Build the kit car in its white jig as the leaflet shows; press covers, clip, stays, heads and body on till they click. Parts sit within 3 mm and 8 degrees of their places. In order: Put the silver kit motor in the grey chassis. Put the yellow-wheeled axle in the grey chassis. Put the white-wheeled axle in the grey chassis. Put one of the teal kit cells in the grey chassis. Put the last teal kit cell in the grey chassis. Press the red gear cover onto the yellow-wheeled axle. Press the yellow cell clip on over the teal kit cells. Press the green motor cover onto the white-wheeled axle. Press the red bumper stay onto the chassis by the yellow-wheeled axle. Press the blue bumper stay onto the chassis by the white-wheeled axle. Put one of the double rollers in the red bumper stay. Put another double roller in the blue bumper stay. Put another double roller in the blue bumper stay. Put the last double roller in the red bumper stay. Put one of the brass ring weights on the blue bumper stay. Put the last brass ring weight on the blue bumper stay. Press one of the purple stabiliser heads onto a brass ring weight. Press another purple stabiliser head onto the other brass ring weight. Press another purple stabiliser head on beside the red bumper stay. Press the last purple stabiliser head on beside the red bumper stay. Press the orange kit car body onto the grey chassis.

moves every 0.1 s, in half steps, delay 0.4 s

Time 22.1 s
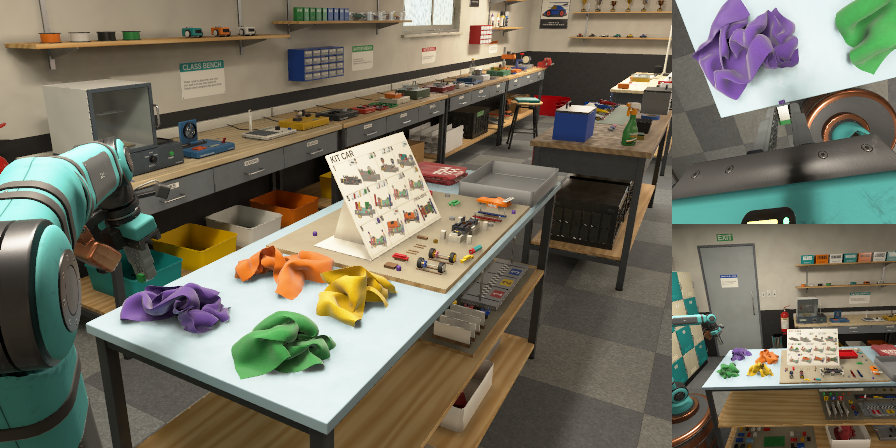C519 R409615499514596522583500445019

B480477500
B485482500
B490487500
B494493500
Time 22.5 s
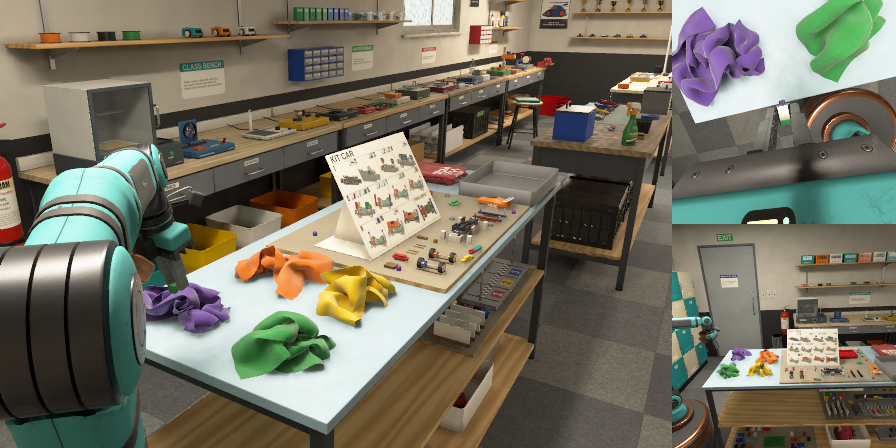C519 R427615488514596522583500445019

B497497501
B498498505
B496495512
B493491519
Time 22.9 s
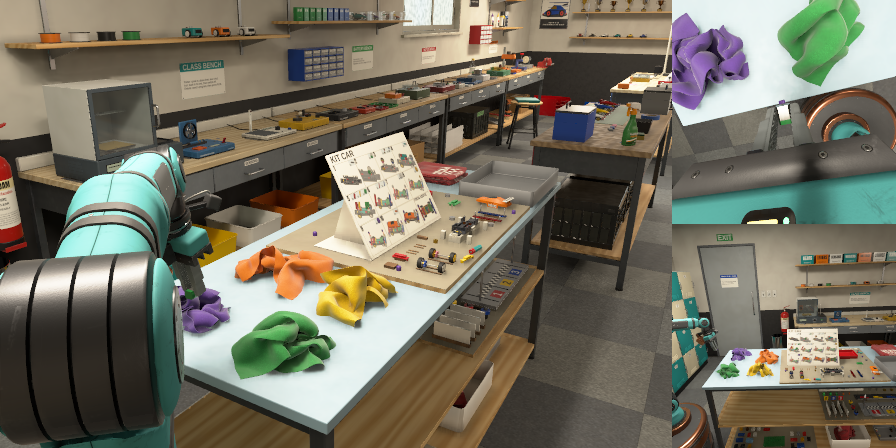C519 R434615483514596522583500445019

B489487526
B487484533
B485480540
B483477546
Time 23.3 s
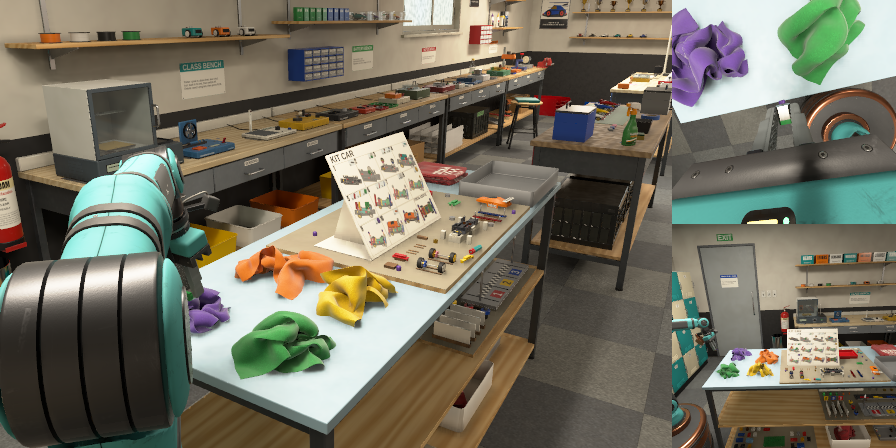C519 R433615482514596522585500447019

B480474551
B478472557
B477469563
B476467567
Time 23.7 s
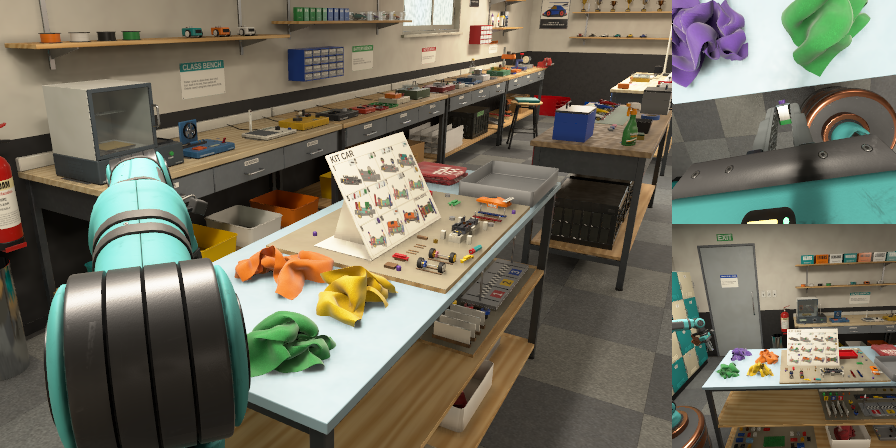C519 R429615475512596524590500456019

B474464571
B472462575
B471460579
B471459582
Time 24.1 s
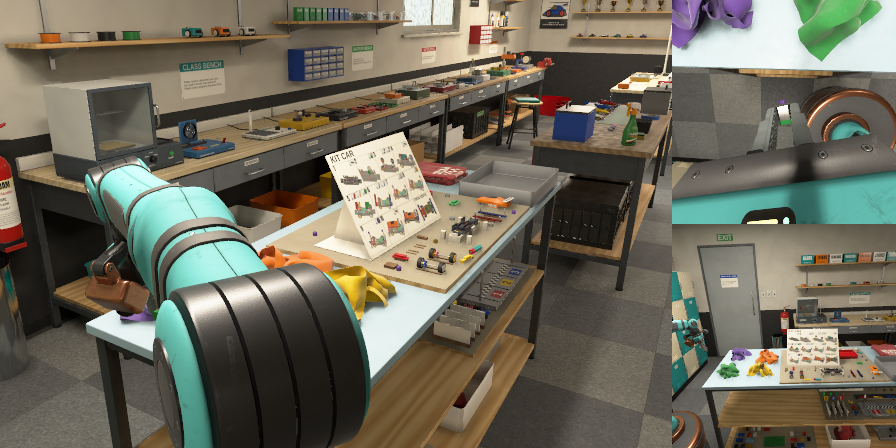C519 R424615463508596525596500472019

B470458584
B469457585
B468456586
B469456587
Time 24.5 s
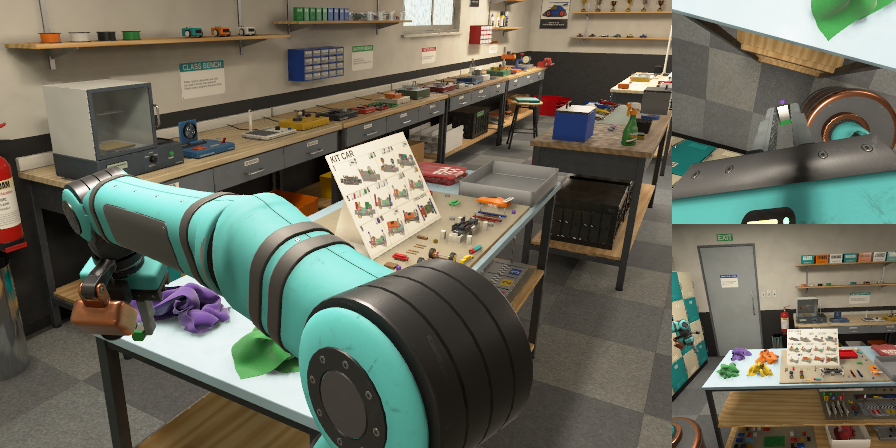C519 R421615447502596526600500494019

B469456588
B469456587
B469456585
B470457584
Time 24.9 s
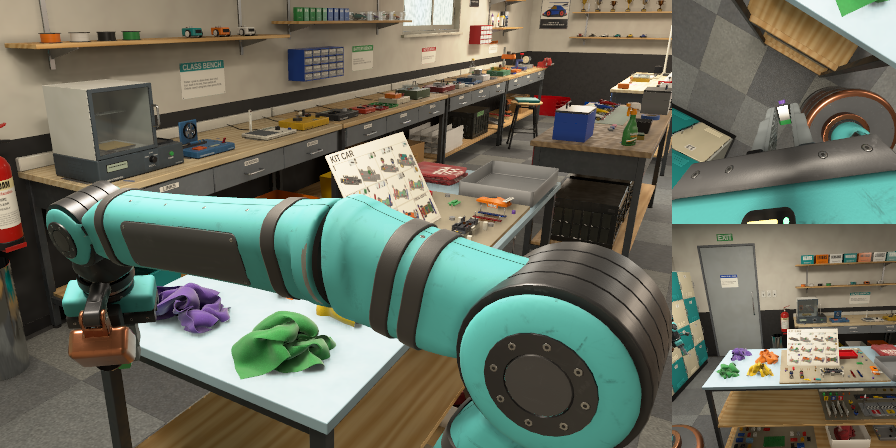C519 R421615428495596526598500519019

B470459582
B471461579
B473463575
B474464571
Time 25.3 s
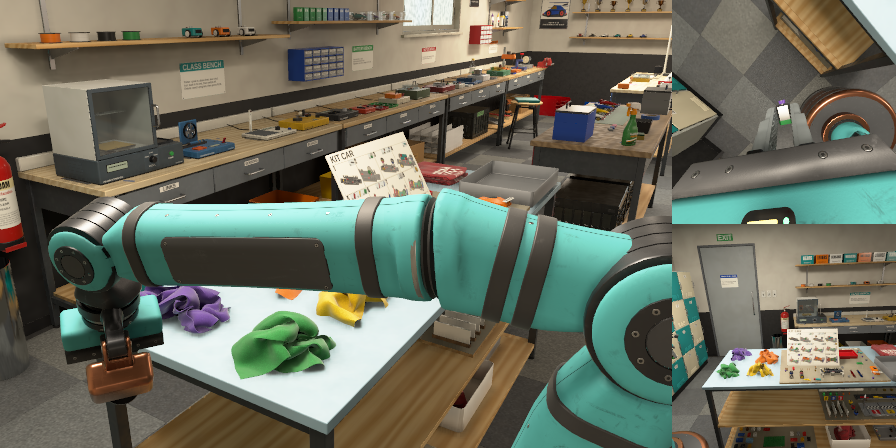C519 R427615410489596524590500543019

B475466567
B477469562
B479472557
B481474552
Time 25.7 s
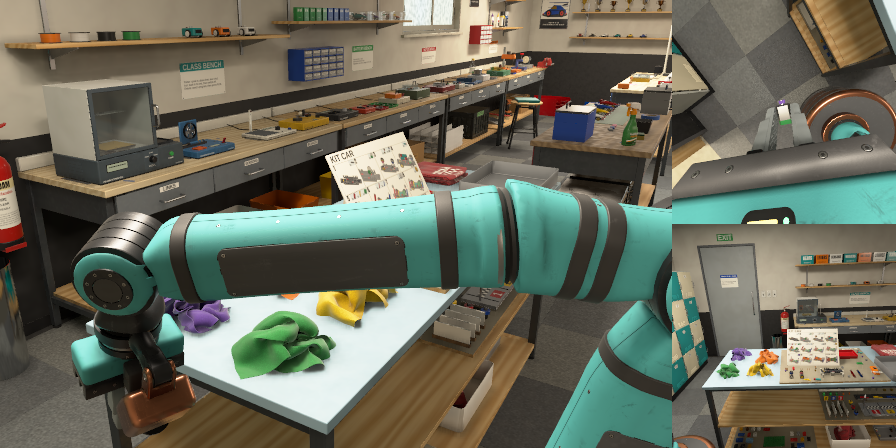C519 R435615394483596521578500562019

B482477546
B485481539
B487484533
B490487526
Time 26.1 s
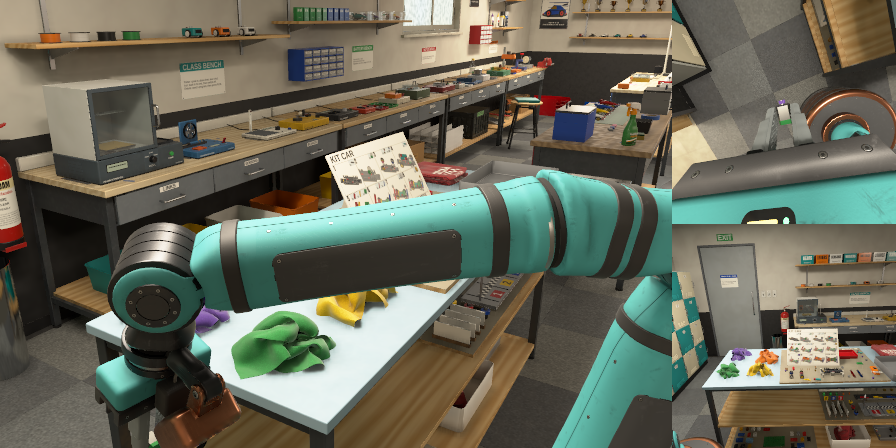C519 R444615385480596517566500575019

B493491519
B495494512
B498497506
hold
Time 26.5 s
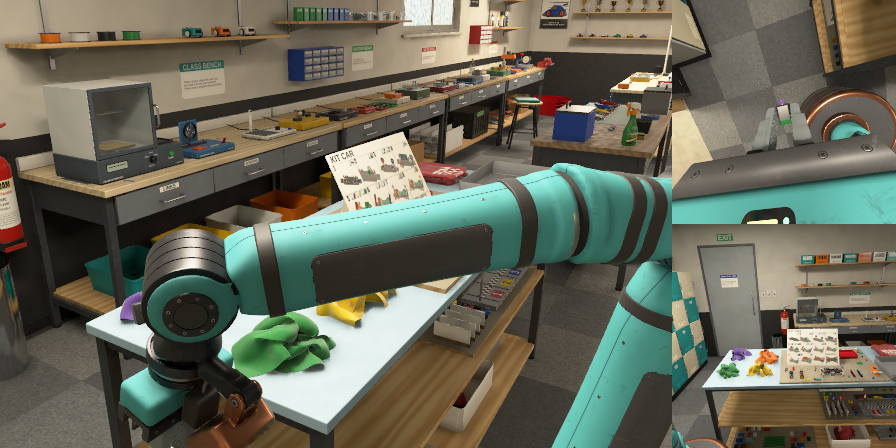C519 R450615379478596515557500582019

hold
hold
hold
B500499500
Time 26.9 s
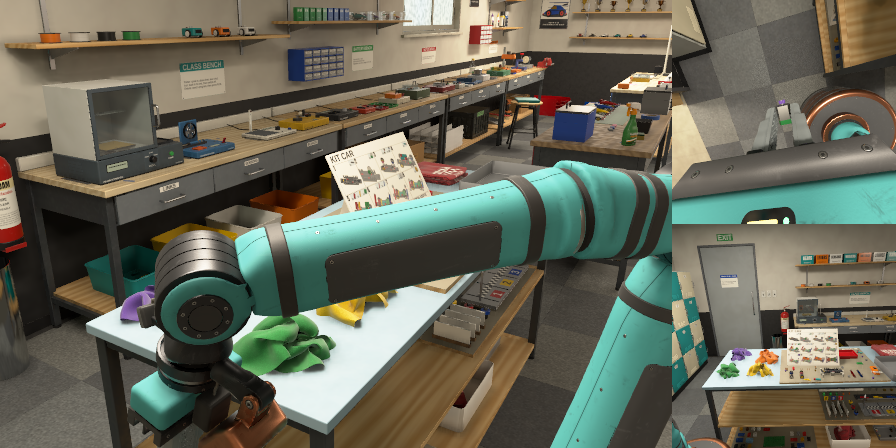C519 R452615378478596514554500584019

B498498500
B496495500
B493491500
B491488500
B488485500
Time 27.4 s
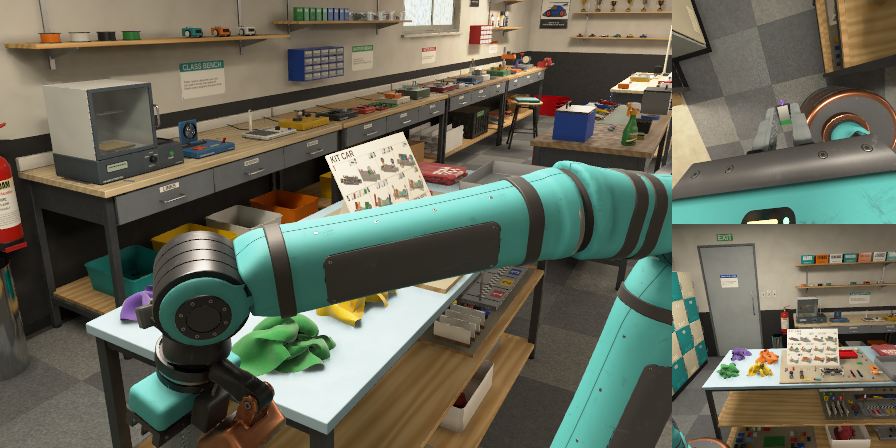C519 R452615378478596514554500584019

B486483500
B484479500
B481476500
B479474500
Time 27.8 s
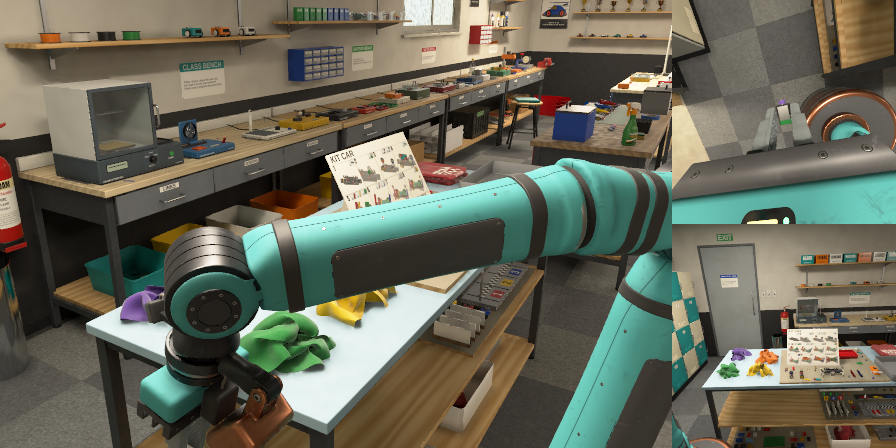C519 R454615382478596514554500584019

B477471500
B475468499
B473465499
B471463500
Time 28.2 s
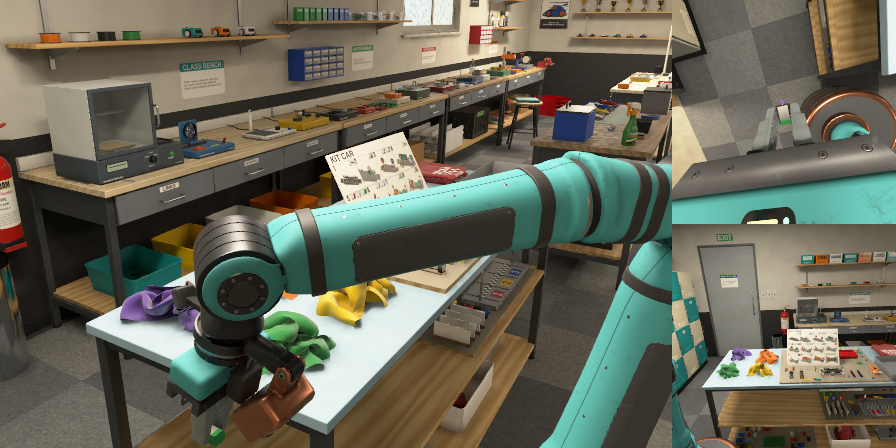C519 R460615391478596514554500584019

B469461500
B467459500
B465456500
B463453500
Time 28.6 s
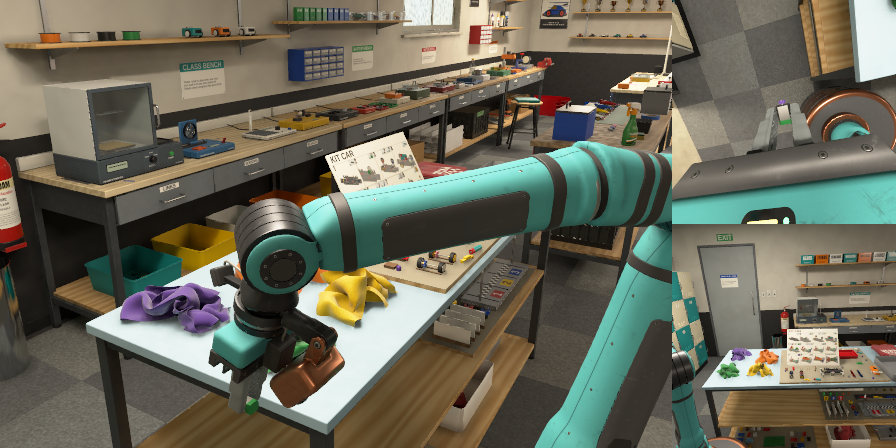C519 R468615406478596514554500584019

B462452499
B461450499
B459448500
B458446500
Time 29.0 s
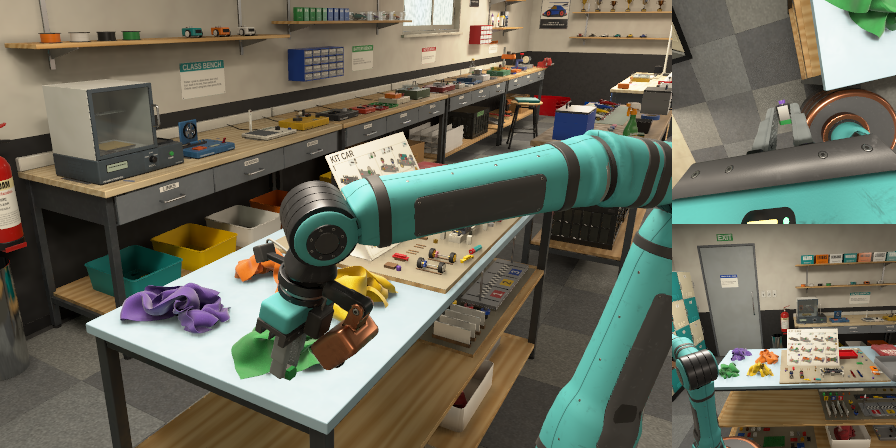C519 R480615424478596514554500584019

B457445500
B456444499
B454443499
B454442500
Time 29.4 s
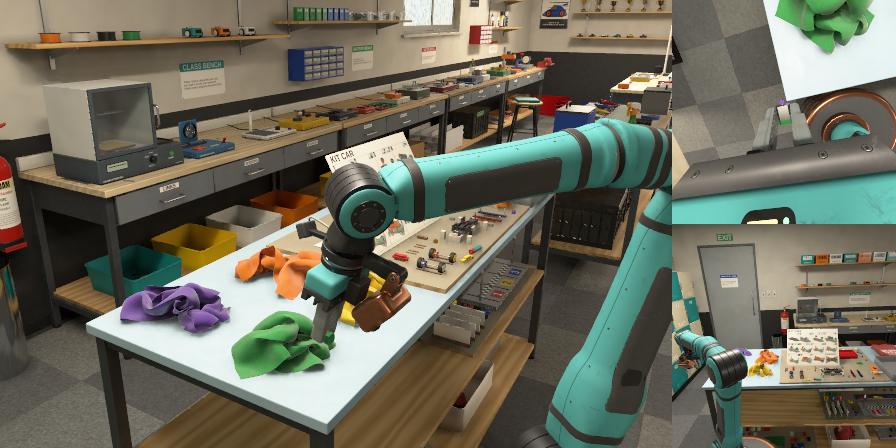C519 R493615448478596515555500584019

B453440500
B453439499
B452439499
B452439500
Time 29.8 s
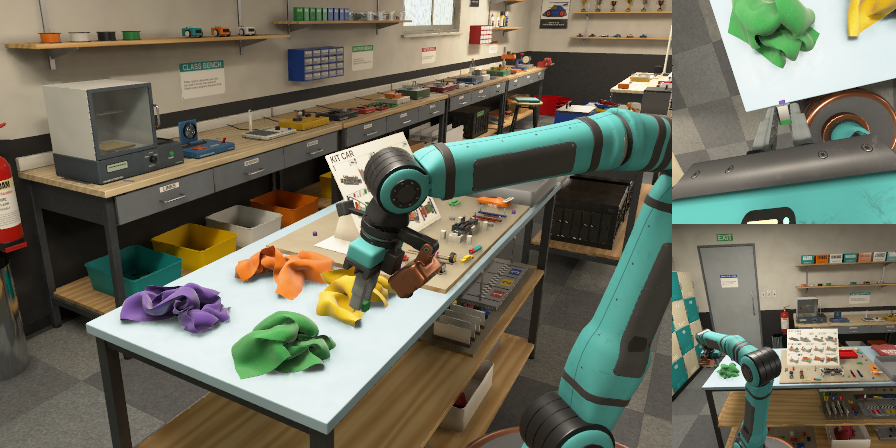C519 R509615474478596514555500584019

B451439500
B451438500
B451438499
B452438499
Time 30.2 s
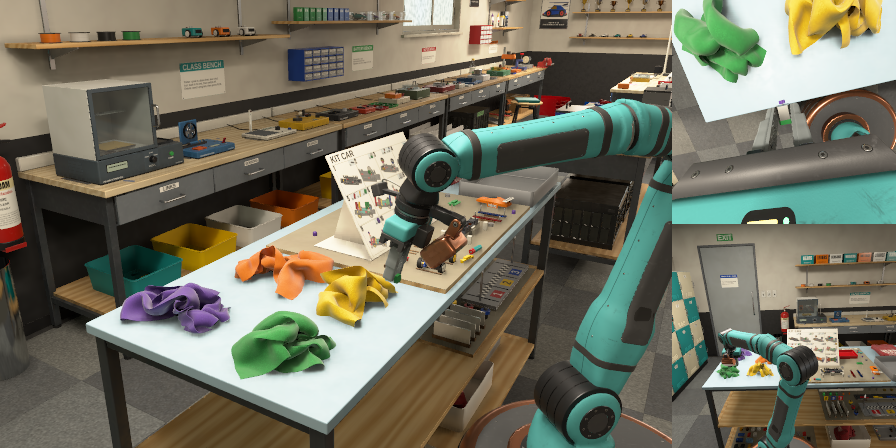C519 R525615502478596514555500584019

B452439500
B452439500
B452440500
B453441499
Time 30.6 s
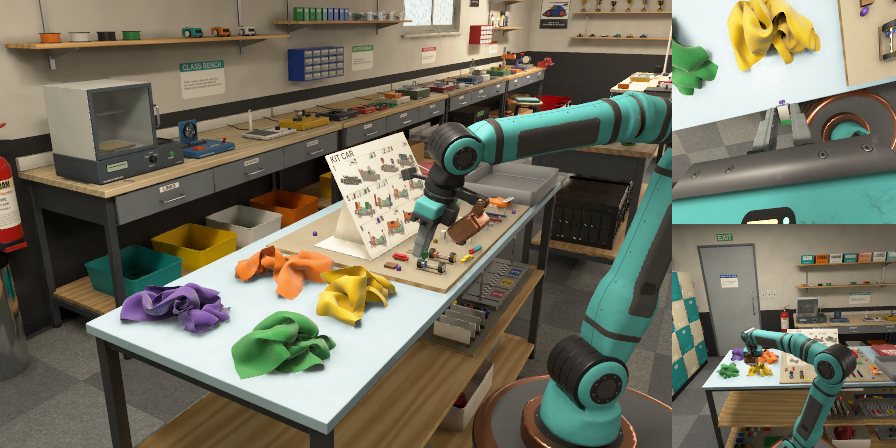C519 R542615531478596515555500584019

B454442499
B455443500
B456444500
B457445500
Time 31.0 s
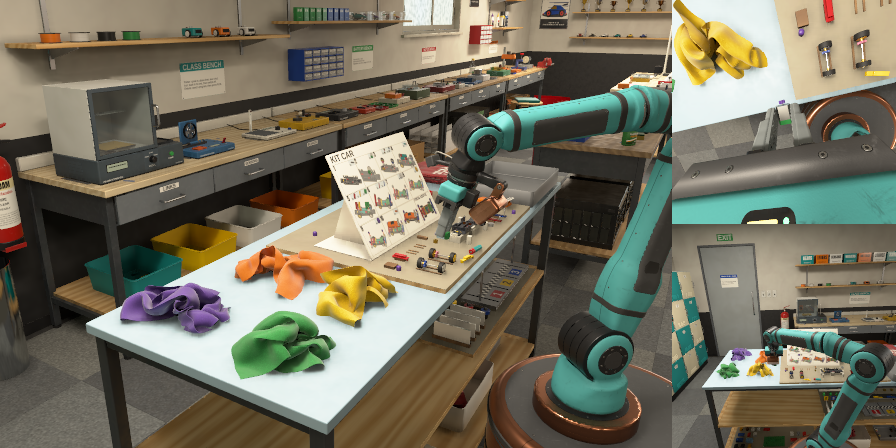C519 R559615559478596514555500584019

B458446499
B459448499
B461450500
B462452500
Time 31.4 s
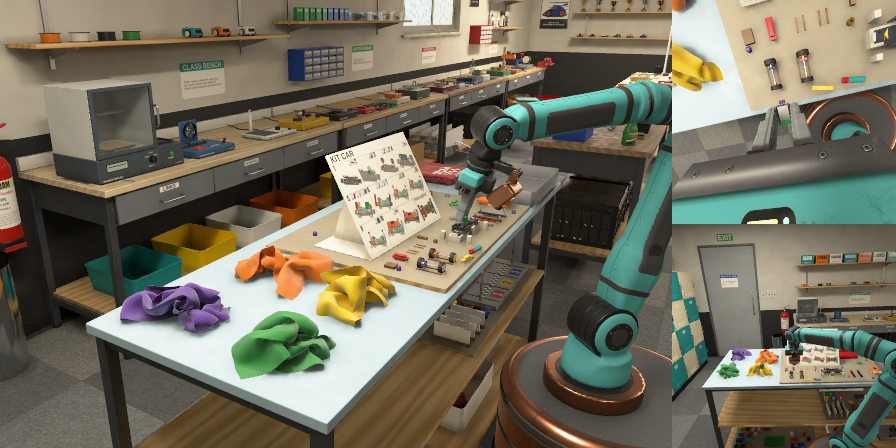C519 R575615586478596515555500583019

B464454500
B466457500
B467459500
B469461499
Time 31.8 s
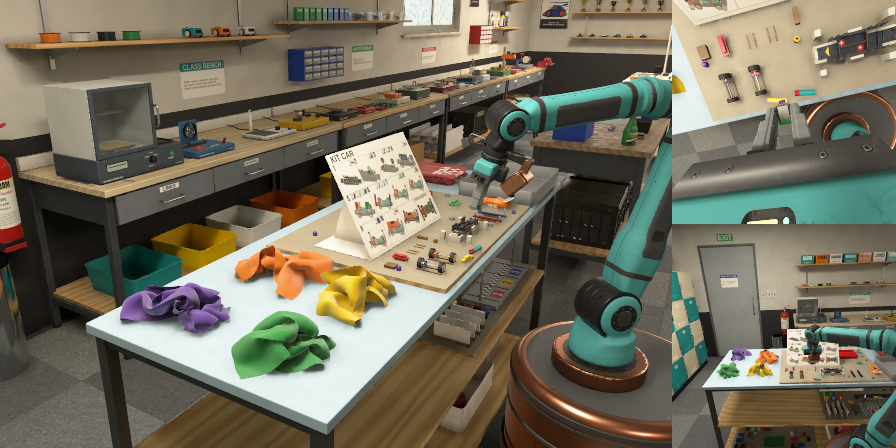C519 R590615610478596514555500583019

B471463499
B473466500
B475468500
B477471500
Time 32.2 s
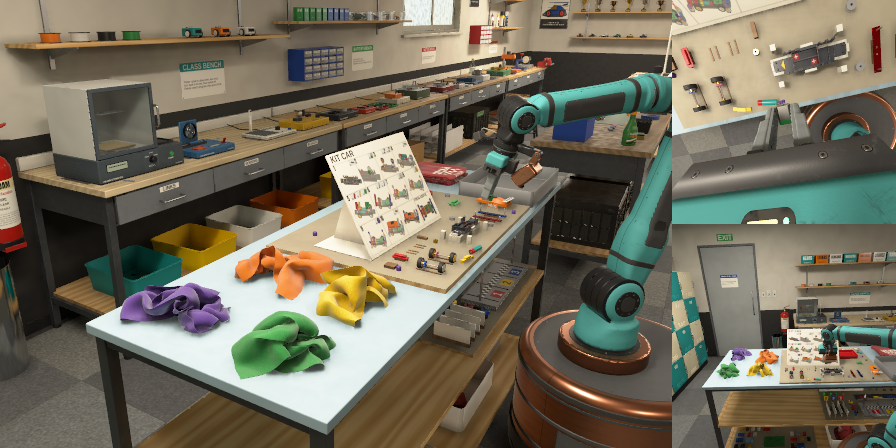C519 R602615630478596515555500583019

B480474500
B482477500
B484480500
B486483500
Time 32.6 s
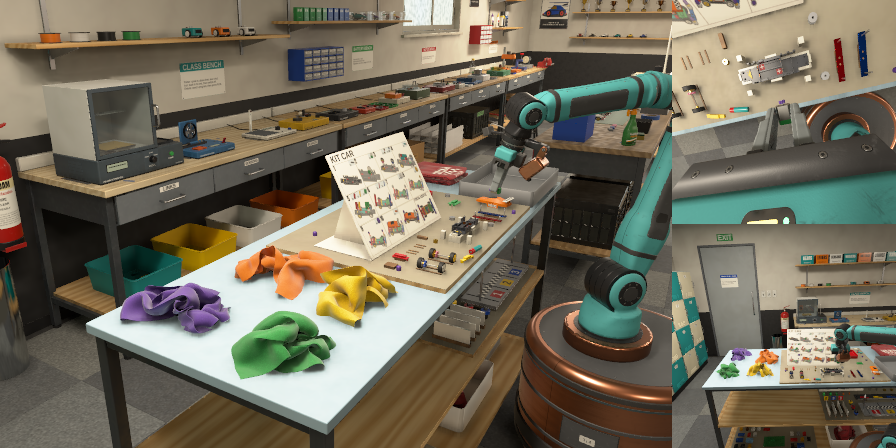C519 R612615646478596515555500583019

B489486500
B491489500
B494492500
B496495500
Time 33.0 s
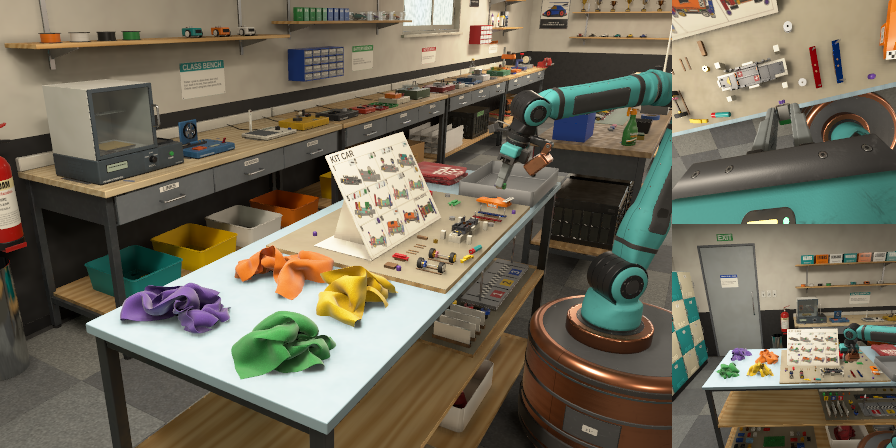C519 R618615658478596515555500583019

hold
hold
hold
hold
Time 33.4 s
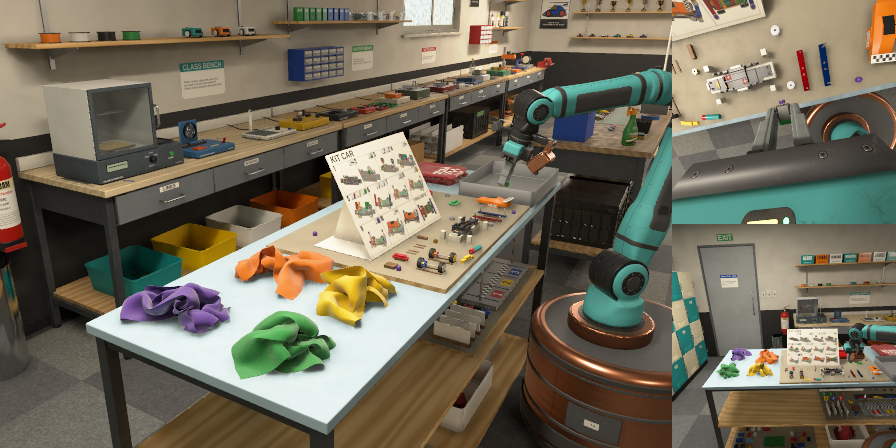C519 R622615663478596515555500583019

hold
R494500499
R481504496
R456520491500498500500
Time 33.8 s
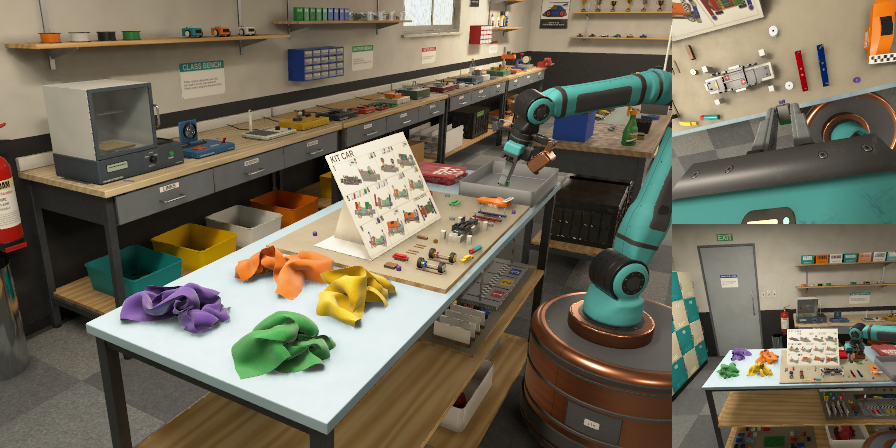C519 R622615663478596515555500583019

R432538488
R412558484500496500500
R403572483
R408580483500496500500
R421580484
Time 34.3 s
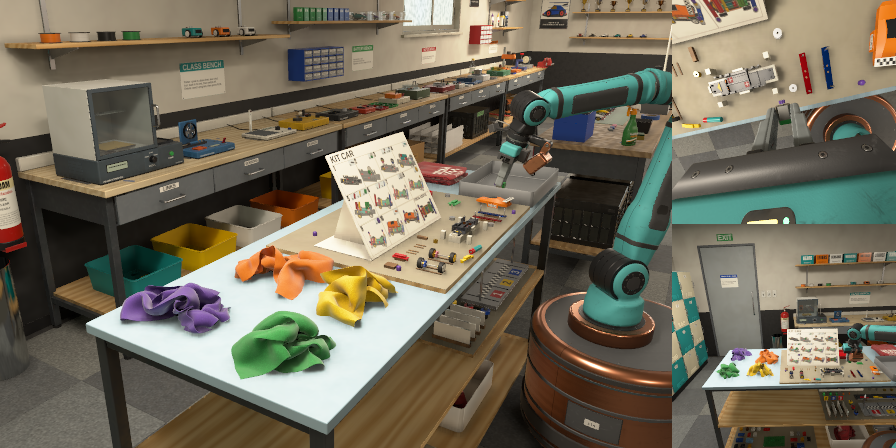C519 R618617663478596515555500584019

R443568489
R465552494
R483532496
R494518499
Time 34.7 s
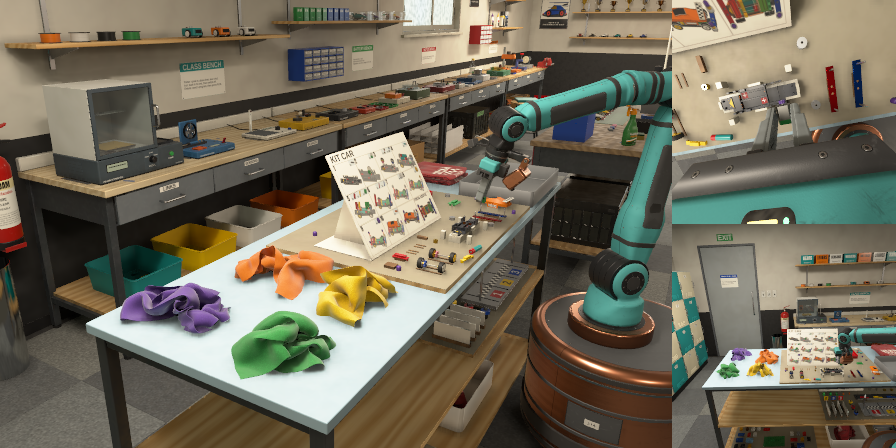C519 R603628660479597514554499584019

hold
hold
hold
hold
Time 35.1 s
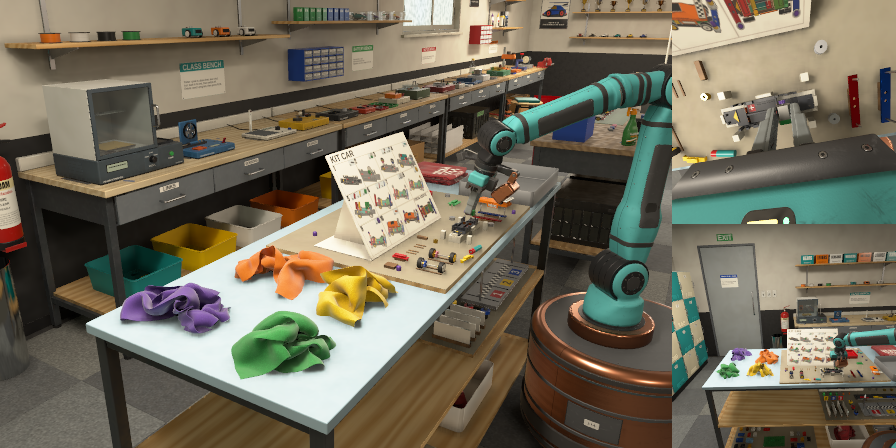C519 R597637659478597514553500585019

R501506502501500502500
R499512503500500504500
R499518503
R501516502
R503516501
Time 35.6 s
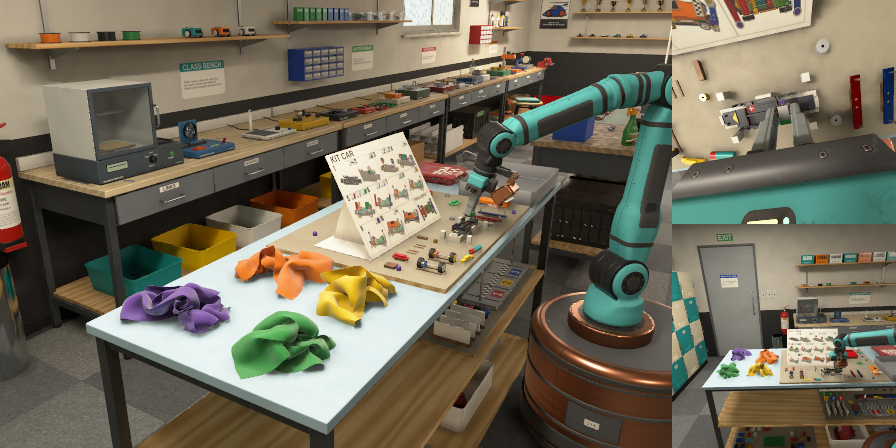C519 R597637659478597514553500585019

R503514501
R502514499
R503510498
R503506498
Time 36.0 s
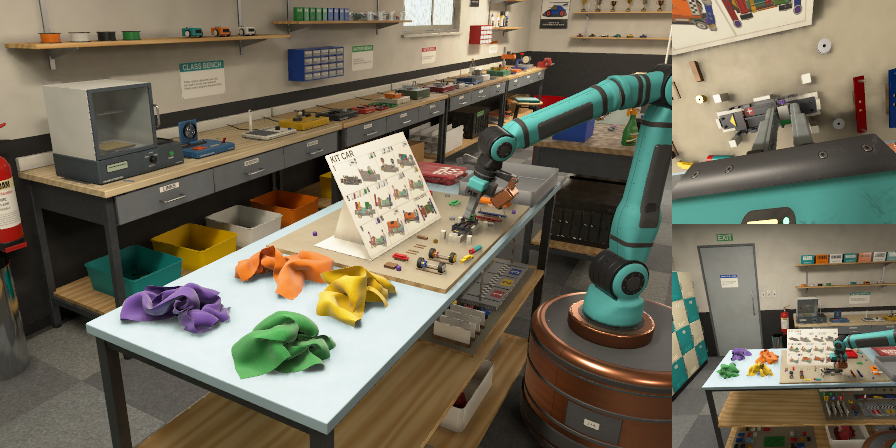C519 R597640659476596514553500585019

R503504501
R503500501
hold
hold
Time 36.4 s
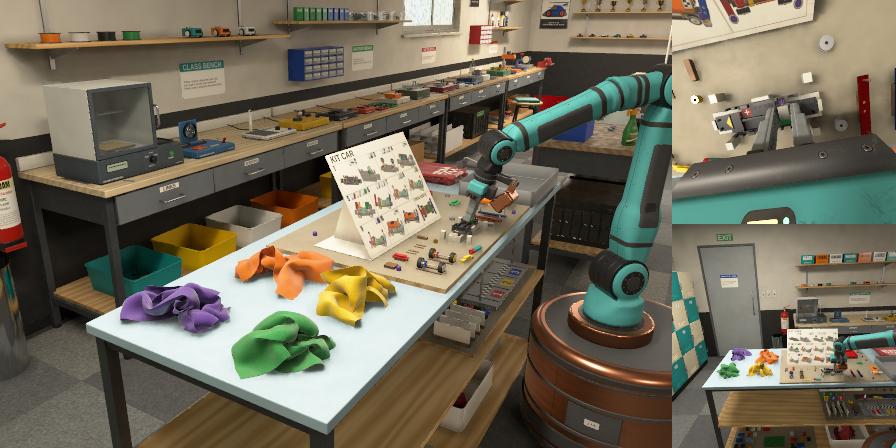C519 R597643659476596514553500585019

R503500501500500500510
R503500501500500500507
hold
R500498500
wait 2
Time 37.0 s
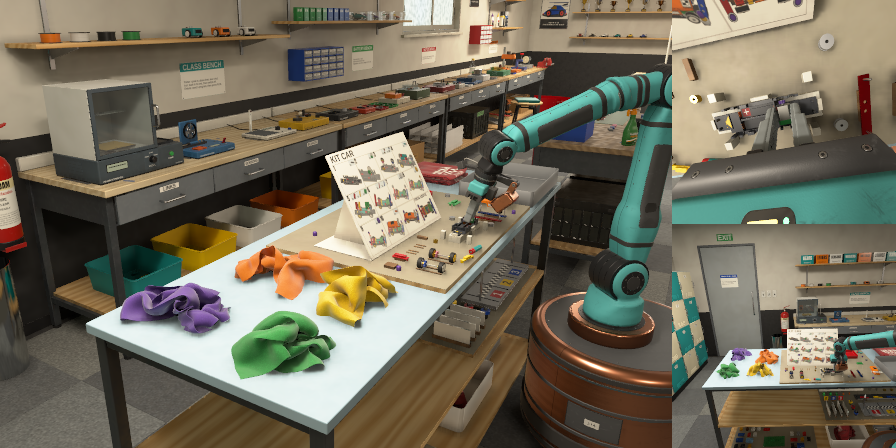C519 R597643659476596514553501585024

hold
hold
hold
R503486501
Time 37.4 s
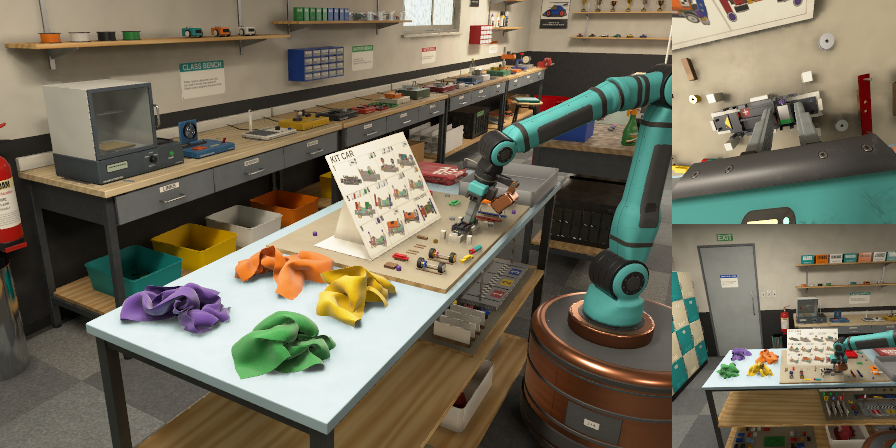C519 R597643659476596514553501585026

R501474497500502500500
R491462478496516500500
R477458453488536500500
R460468421482560498500
R447480397476580498540
R439492384473592497540
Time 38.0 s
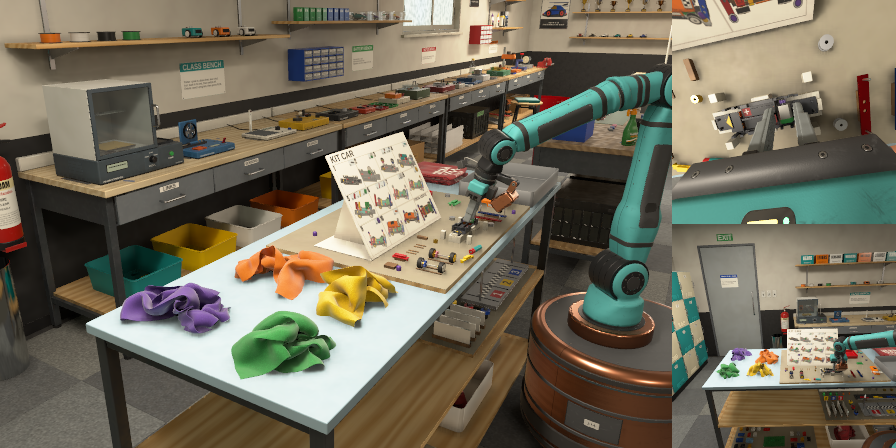C519 R597642659476596514553501585026

R437498377474598495540
R436502372475600494526
R435506372477602493500
R436510372479602493500
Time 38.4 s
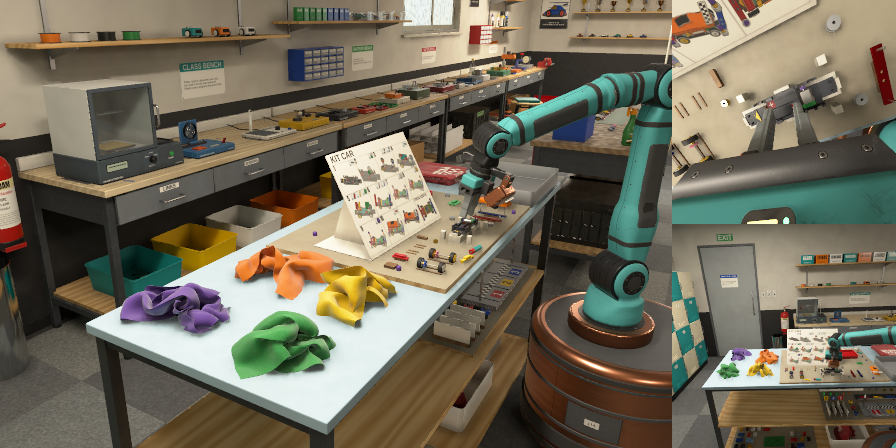C519 R592636649480597512574506568031

R437512374482600490500
R442516381484594491500
R446518394487586491500
R459518417490568492500
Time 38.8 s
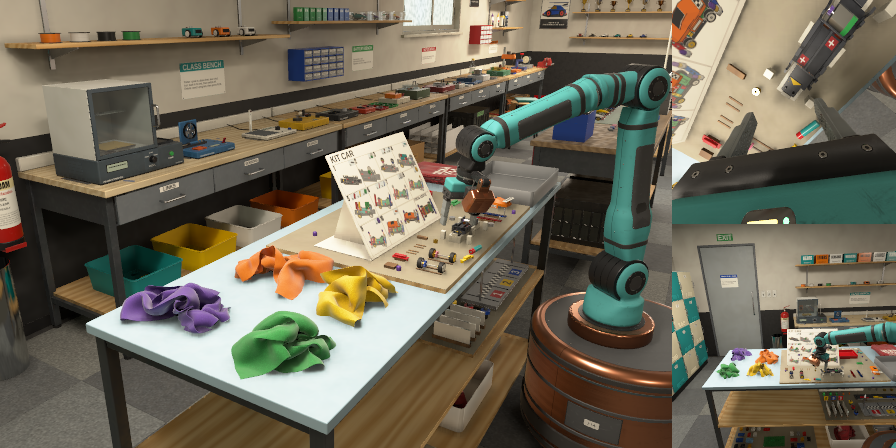C519 R582637629489599508598510519079

R471516442494548494500
R485512467496528495500
R494506485
hold
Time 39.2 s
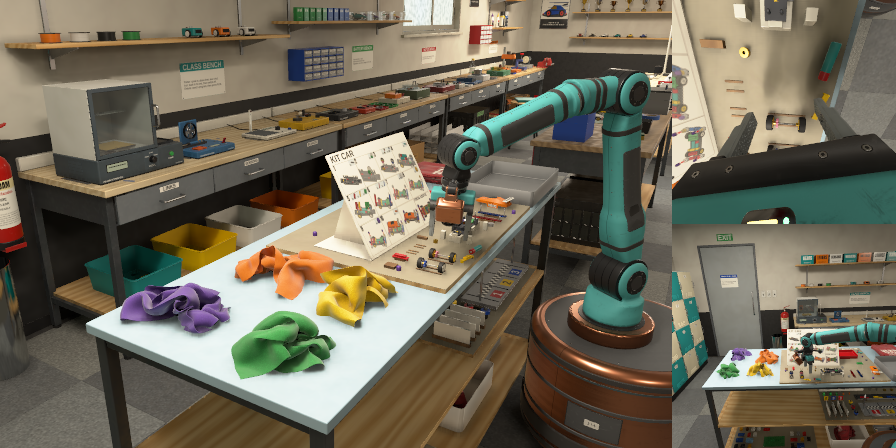C519 R572639610497600503594504467079

hold
R501498502498500501500
hold
hold
